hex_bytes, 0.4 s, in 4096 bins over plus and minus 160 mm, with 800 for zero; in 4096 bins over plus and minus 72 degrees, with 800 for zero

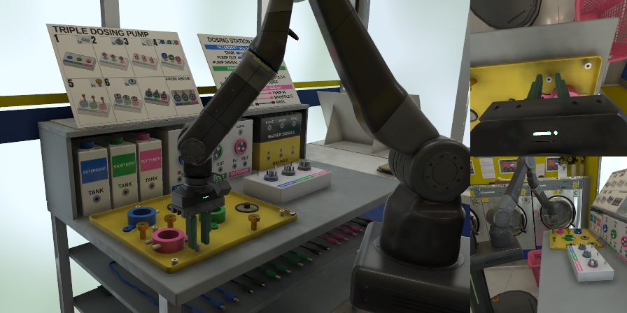R -74 388 804, 0 100 0, -72 0 -69, 25. Base. Camera 418, 0 24 97, 100 -1 0

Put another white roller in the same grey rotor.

800802877800800800C64800800800
